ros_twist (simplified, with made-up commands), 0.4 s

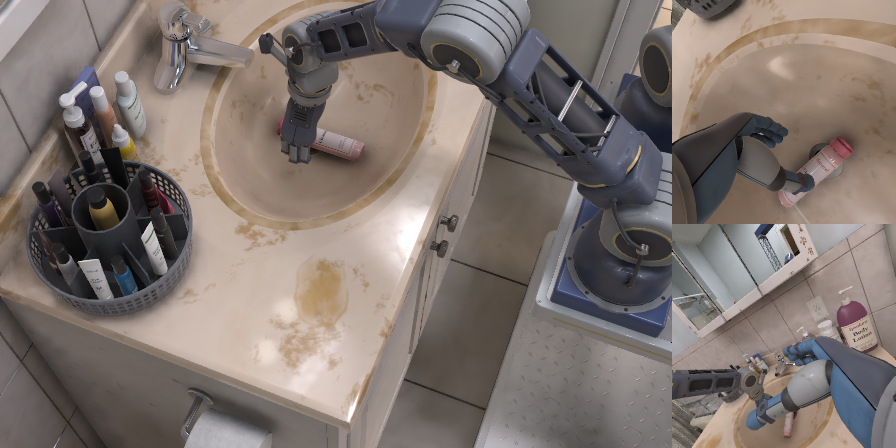R 526 -209 1129, 21 97 -15, 98 -21 -1, 81, tips 13 -10 103, 18 89 104, 3 90 105, -11 90 102. L 733 75 811, 7 -45 -89, 1 -89 45, 60, tips 13 -3 105, 18 -76 105, 3 -76 105, -10 -77 102. Camera 331 892 2070, 20 -46 -86, -93 -38 -1

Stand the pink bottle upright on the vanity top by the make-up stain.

right_twist: {linear: {x: 0.000, y: 0.000, z: 0.000}, angular: {x: 0.00, y: 0.00, z: 0.00}}
right_gripper: {position: 0.081}
right_thumb: {thumb_x: 0.000, thumb_y: 0.000, thumb_z: 0.000}
right_index: {index_x: 0.000, index_y: 0.000, index_z: 0.000}
right_middle: {middle_x: 0.000, middle_y: 0.000, middle_z: 0.000}
right_ring: {ring_x: 0.000, ring_y: 0.000, ring_z: 0.000}
left_twist: {linear: {x: 0.003, y: -0.011, z: -0.026}, angular: {x: 0.02, y: 0.01, z: -0.02}}
left_gripper: {position: 0.060}
left_thumb: {thumb_x: 0.000, thumb_y: 0.000, thumb_z: 0.000}
left_index: {index_x: 0.000, index_y: 0.000, index_z: 0.000}
left_middle: {middle_x: 0.000, middle_y: 0.000, middle_z: 0.000}
left_ring: {ring_x: 0.000, ring_y: 0.000, ring_z: 0.000}
